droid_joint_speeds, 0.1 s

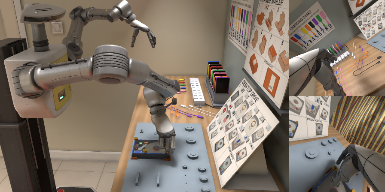R joints 101 47 -110 95 -102 87 -42, 602 -216 51, 1 -4 -100, 36 -93 4, 12, tips 16 31 122, 18 71 124, 7 47 80, -11 43 71. L joints 61 119 -36 137 100 -65 47, 451 419 336, 0 0 -100, -100 0 0, 104, tips 9 10 133, 25 -112 135, 6 -113 135, -11 -113 131. Torso joints 643. Base. Camera 605 -1133 662, -9 92 -38, 100 9 -2

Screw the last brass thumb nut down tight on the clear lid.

[0.09, 0.57, -0.14, 0.72, -1.00, -1.16, -1.33, 0.88, 0.000, 0.000, 0.000, 0.000, 0.000, 0.000, 0.000, 0.000, 0.000, 0.000, 0.000, 0.000, 0.00, 0.00, 0.00, 0.00, -0.01, 0.00, 0.00, 0.00, 0.000, 0.000, 0.000, 0.000, 0.000, 0.000, 0.000, 0.000, 0.000, 0.000, 0.000, 0.000, 0.001, 0.000, 0.000, 0.00]
